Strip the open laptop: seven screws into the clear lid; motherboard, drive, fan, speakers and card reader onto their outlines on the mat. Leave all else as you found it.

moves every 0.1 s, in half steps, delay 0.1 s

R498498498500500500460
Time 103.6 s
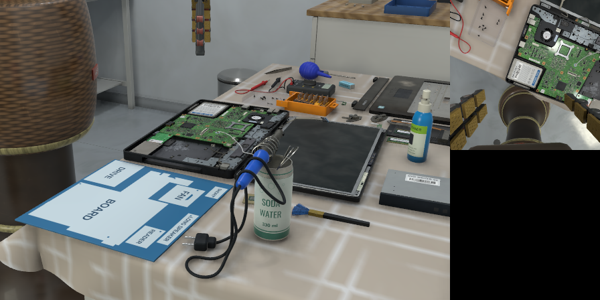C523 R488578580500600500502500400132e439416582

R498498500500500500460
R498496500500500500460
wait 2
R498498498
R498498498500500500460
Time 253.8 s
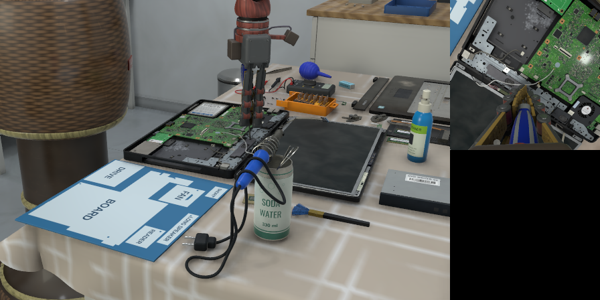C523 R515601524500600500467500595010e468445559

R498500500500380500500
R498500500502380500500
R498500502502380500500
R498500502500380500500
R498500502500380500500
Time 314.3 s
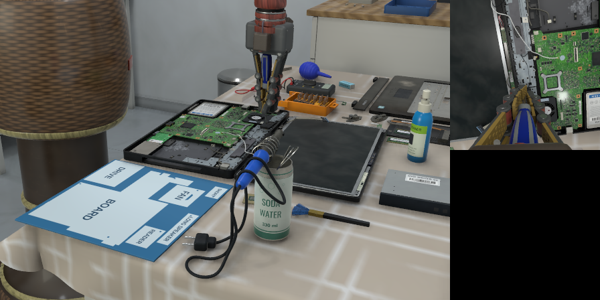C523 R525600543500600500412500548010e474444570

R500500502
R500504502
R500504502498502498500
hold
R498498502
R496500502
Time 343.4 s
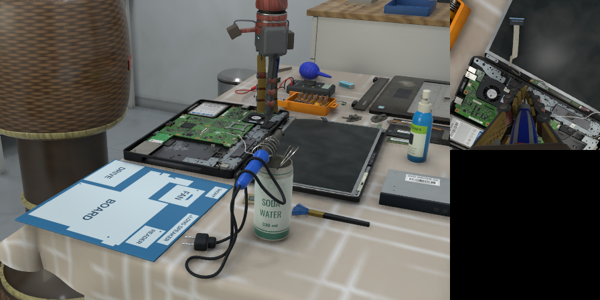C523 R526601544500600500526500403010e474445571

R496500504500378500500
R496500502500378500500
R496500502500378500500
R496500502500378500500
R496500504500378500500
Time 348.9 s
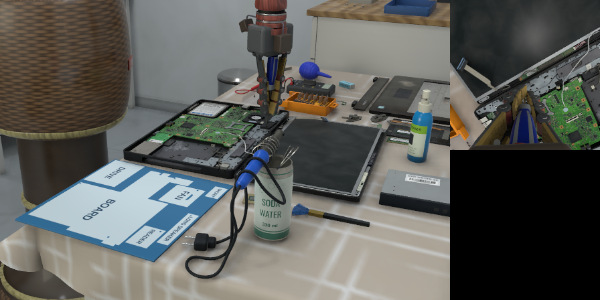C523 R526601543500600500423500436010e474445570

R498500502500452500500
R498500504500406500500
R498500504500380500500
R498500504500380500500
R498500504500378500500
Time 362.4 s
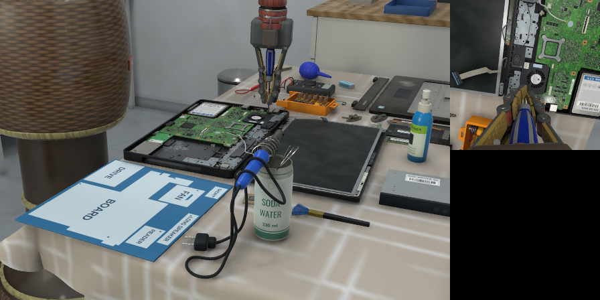C523 R529602567500600500407500536010e478443584

R496500502
Re516506497
R498500500500500500500
hold
hold
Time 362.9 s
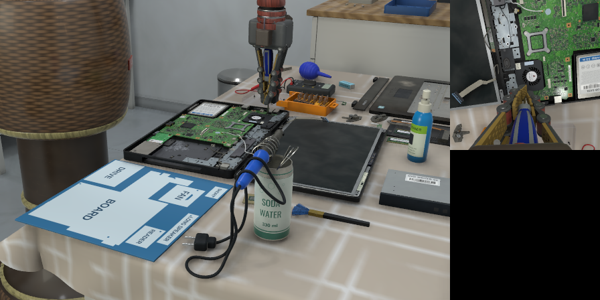C523 R528603567500600500412500548010e478443583

R498504500
R496508500498492500500
R496510500498454500500
R498510500500418500500
R498510500500430500500
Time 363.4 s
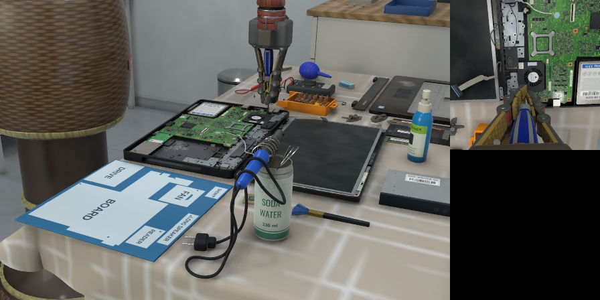C523 R529603567501600500402501522010e479443583

hold
hold
hold
R498502500
R498494500500506500500
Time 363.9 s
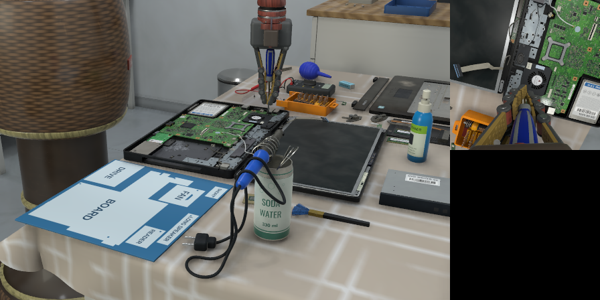C523 R529603567500600500400500509010e479443583

R498492500500546500500
R498492500500582500500
R496496502500568500500
R498500502
R498502502
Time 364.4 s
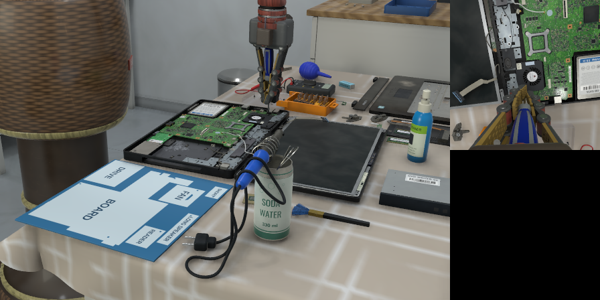C523 R529603567500600500412500548010e478443583

hold
hold
hold
hold
R496504502
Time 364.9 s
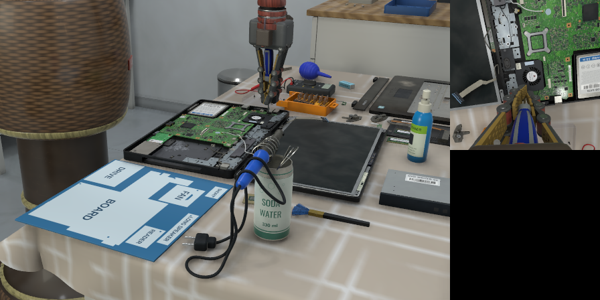C523 R529603567500600500412500548010e479443583

R496508502498492500500
R496510500500454500500
R496510500500418500500
R496510500500432500500
R496510502498468500500
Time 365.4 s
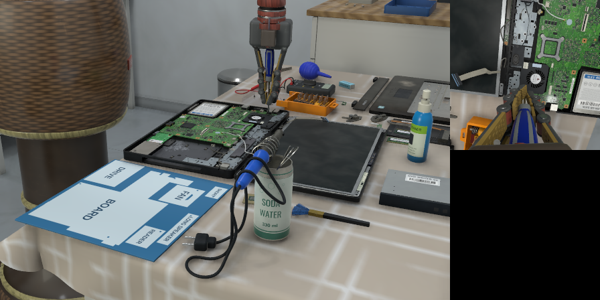C523 R529603567501600500401501515010e479443583

hold
hold
hold
hold
R496506500
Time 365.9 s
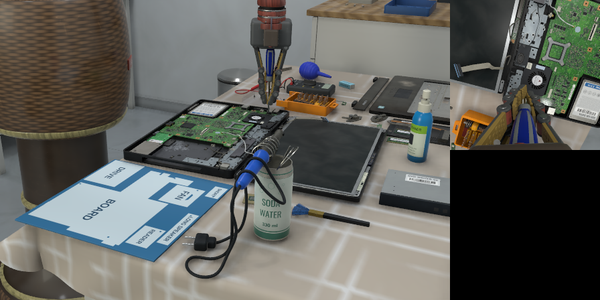C523 R529603567501600500400501509010e479443583

R498500500500492500500
R498500500500456500500
R500500500500416500500
R500500500500394500500
R500498500500388500500
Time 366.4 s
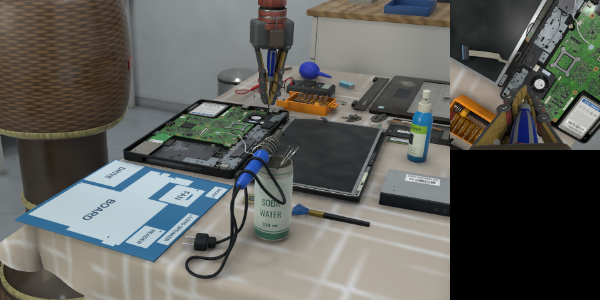C523 R529603567500600500407500463010e479443583

R500498500500388500500
R500500500500388500500
R500500502500388498500
R498500502500388498500
R498500502500388498500
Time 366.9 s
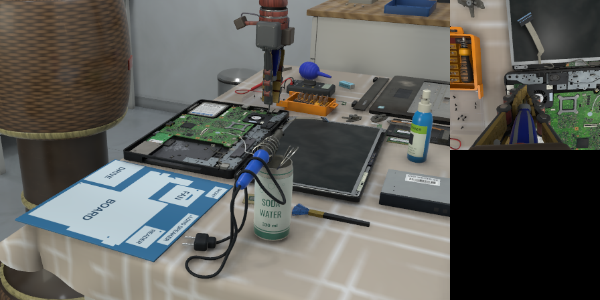C523 R529603567500600500469500405010e479443583

R498500502500388500500
R498500502500388500500
R498500502500388500500
R498500502500388500500
R498500502500388500500
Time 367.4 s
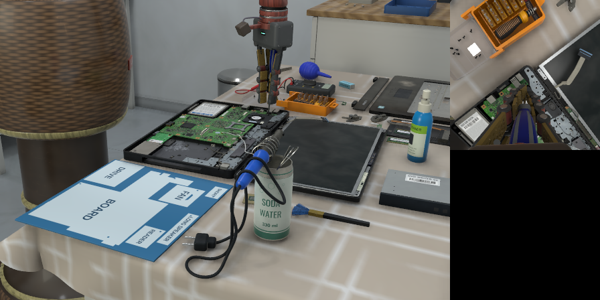C523 R529603567500600500561500420010e479443583

R498500502500388498500
R496500502500388498500
R496500502500388498500
R496500502500388500500
R496500502500388500500
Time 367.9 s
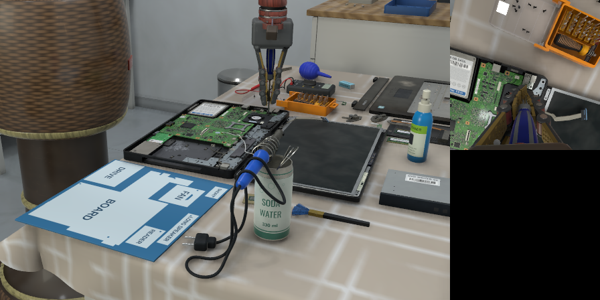C523 R529603568500600500599500514010e479443584

R496500502500394500500
R496500502500430500500
R498500502500470500500
hold
hold
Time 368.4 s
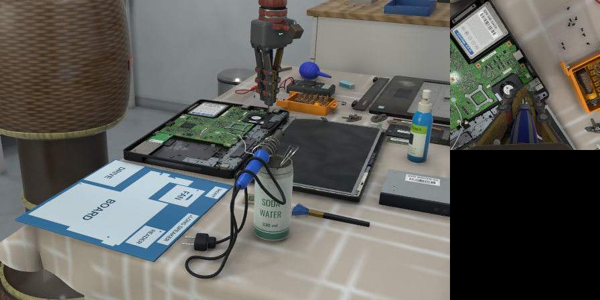C523 R529603568500600500580500560010e479443584

R496496502
R496494502500508498500
R498492500500546498500
R500494500500590500500
R500496500500614502500
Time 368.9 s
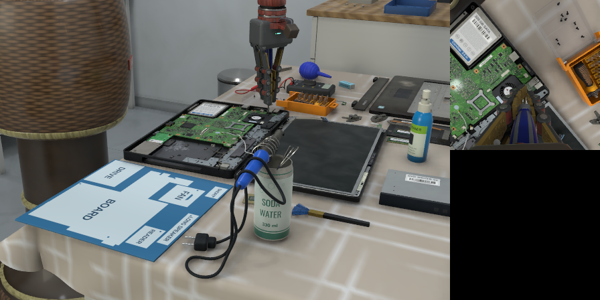C523 R529602568501600500590499543010e478443584

R500498502500618502500
R500496500498618500500
R500496500498620500500
R498496500500620500500
R498496500500620500500
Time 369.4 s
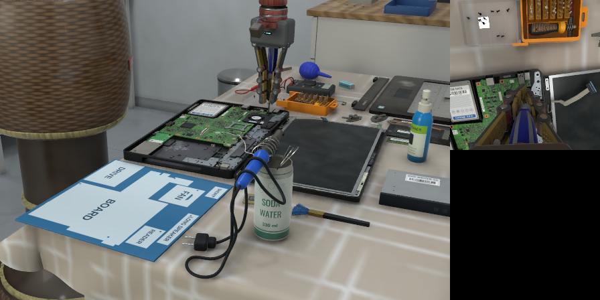C523 R529602567500600500577500436010e478443584

R498496500500620500500
R500496500500620500500
R498498500500620500500
R498498498500620500500
R496496498500620500500
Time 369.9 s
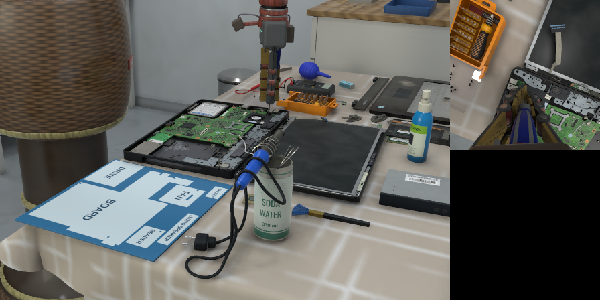C523 R529602567500600500493500400010e478443584

R496496500500620500500
R496496500500620500500
R498496502498620500500
R498496502498620500500
R496496502500618500500
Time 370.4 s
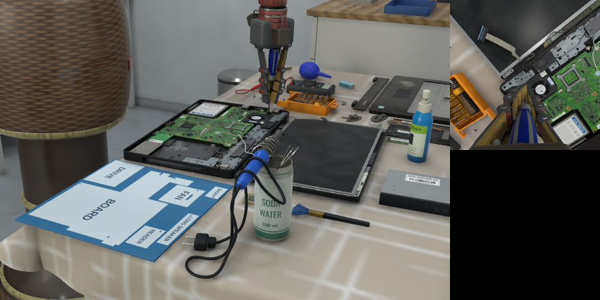C523 R529602567500600500406500466010e478443584

R496496502500618500500
R496496502500620500500
R498498502500620500500
R498498502500620500500
R498498502500620500500
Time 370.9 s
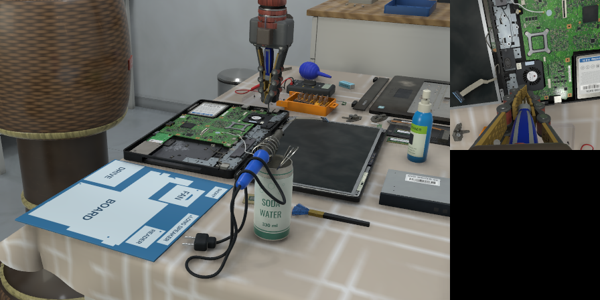C523 R529602567500600500417500556010e478443583

R498496502498612500500
R496498502498574500500
R498498502
R498500502500506500500
R498500502500492500500
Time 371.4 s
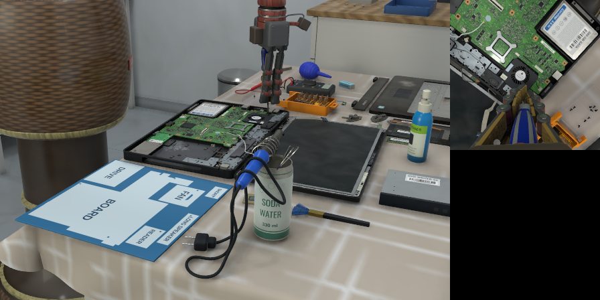C523 R529603567500600500467500594010e478443584

R498500500500454500500
R498498500500410500500
R498498500500386500500
R498500500500380500500
R498498500500380500500
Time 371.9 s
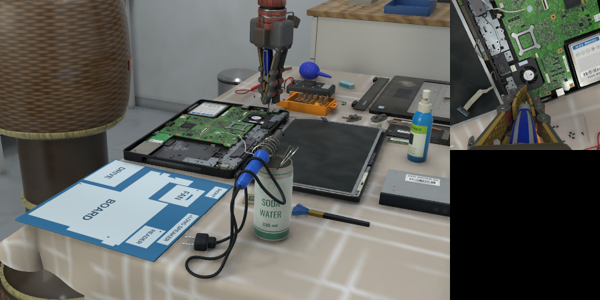C523 R529603567500600499419500558010e478443584

R498498500502380500500
R498498500502380500500
R498498500500380500500
R500500502500380500500
R500500502500380500500
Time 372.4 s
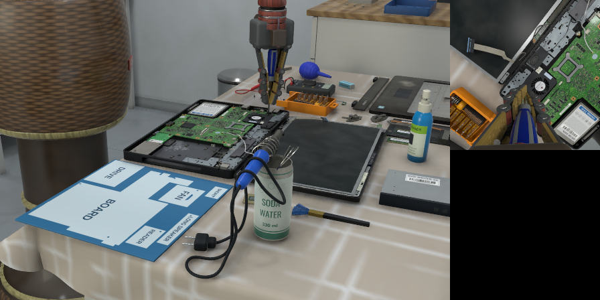C523 R529603567501600500409500459010e478443583

R500498502500380500500
R500498502500380500500
R500498502500380500500
R498498502500380500500
R498498502500380500500
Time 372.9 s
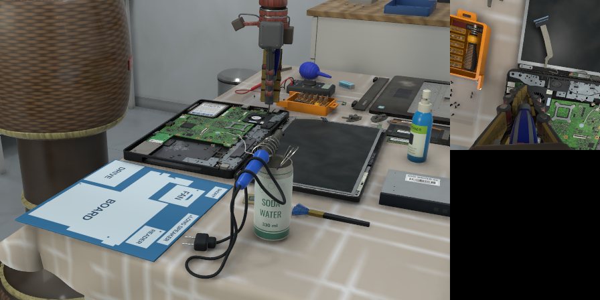C523 R529603567500600500491500400010e478443584

R498498502500380500500
R498498502500380500500
R498498504500382500500
R498498504500382498500
R498498502500380498500
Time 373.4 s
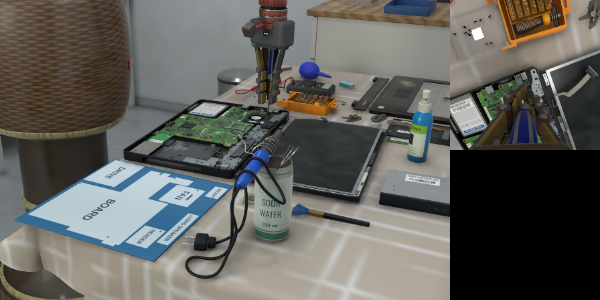C523 R529603567500600500581500442010e478443584

R498498502500380500500
R498498502500380500500
R498498502500380500500
R498498500500388500500
R498498500500426500500
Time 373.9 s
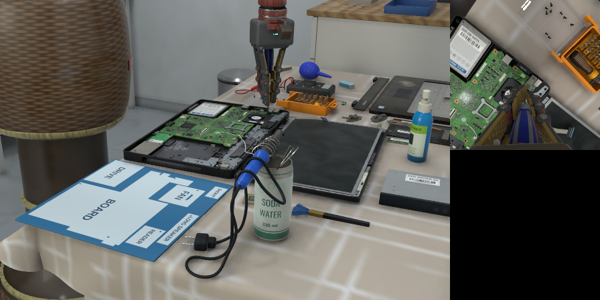C523 R529603568500600500591500541010e478443584

hold
hold
R498498502500500498500
Re516502495
hold
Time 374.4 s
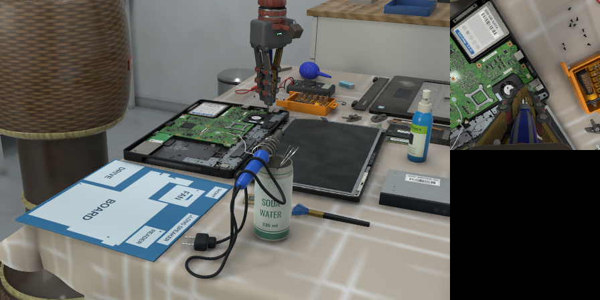C523 R529603568501600500579500561010e478443584

hold
hold
hold
hold
R498496500
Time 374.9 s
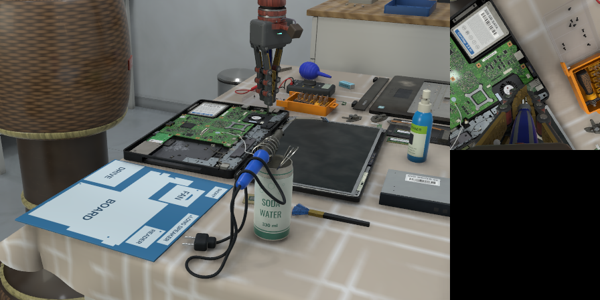C523 R529603568500600500579500561010e479443584

R500494500500510500500
R500492500500548500500
R500492500500590500500
R500494500500614500500
R500496500500620500500
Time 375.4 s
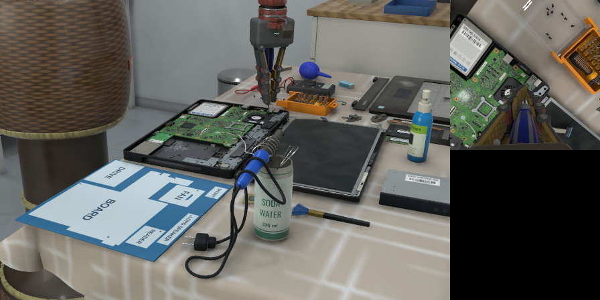C523 R529602567500600500599500514010e478442584

R500498500500620500500
R500498500500620500500
R498496500500618500500
R498496500500618500500
R498496500500620500500
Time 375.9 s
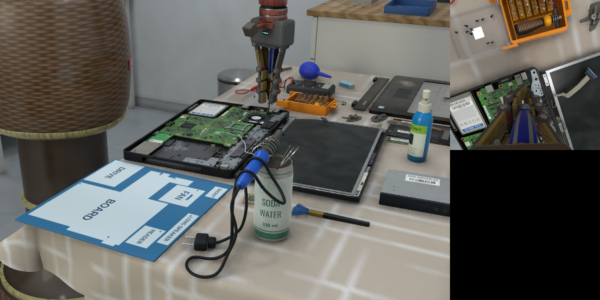C523 R529602567500600500570500428010e479443584

R498496500500620500500
R498496500500620500500
R498496500500620500500
R498498500500620500500
R498496500500620500500
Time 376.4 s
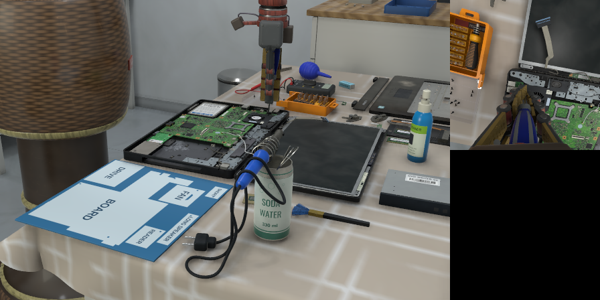C523 R529602567500600500463500407010e478443583

R496496500500620500500
R496496500500620500500
R496496500500620500500
R498496502500620500500
R498496502500620500500
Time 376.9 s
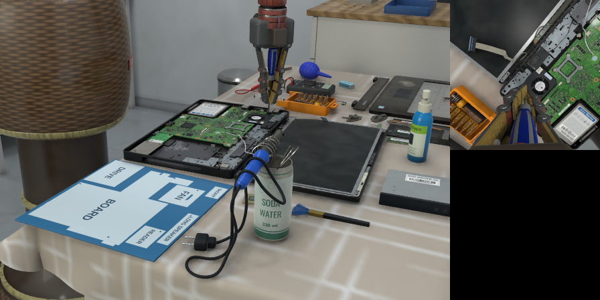C523 R529602567500600500401500486010e478442583

R496498502500620500500
R496498502500620500500
R498496502500620500500
R498496502500620500500
R498496502498612500500
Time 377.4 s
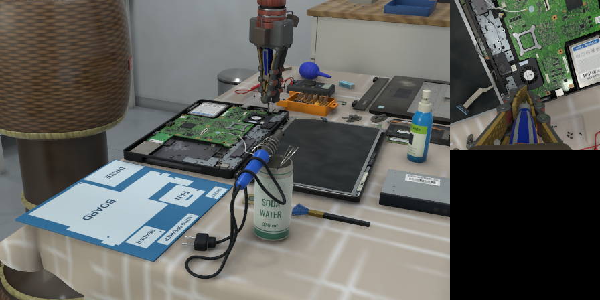C523 R529602567500600500431500572010e478443583

R498498502498572500500
R498500502500530500500
hold
R498500502500492500500
R498500500500452500500
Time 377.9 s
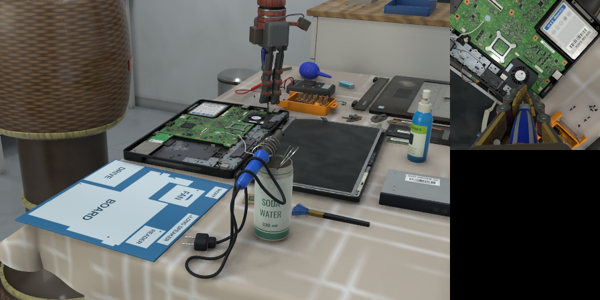C523 R529603567500600500467500594010e478443583

R498498500500410500500
R498498500500386500500
R498498500500380500500
R498498500500380500500
R498498500500380500500
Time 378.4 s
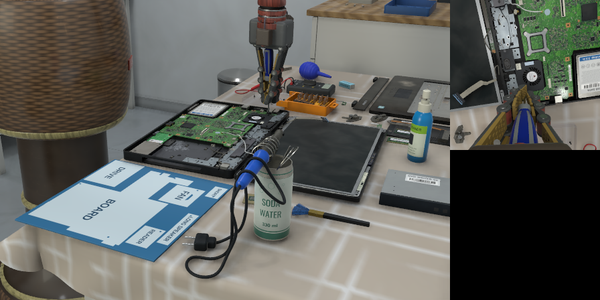C523 R529603567500600500408500540010e478443583

R498498502500380500500
R500498502500380500500
R500498502500380500500
R500498502500380500500
R500498502500380500500
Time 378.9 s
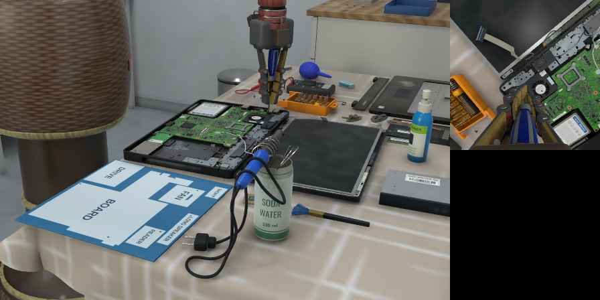C523 R529603567500600500426500432010e478443583

R500498502500382500500
R500498502500380500500
R500498502500380500500
R498498502500380500500
R498498502500380500500
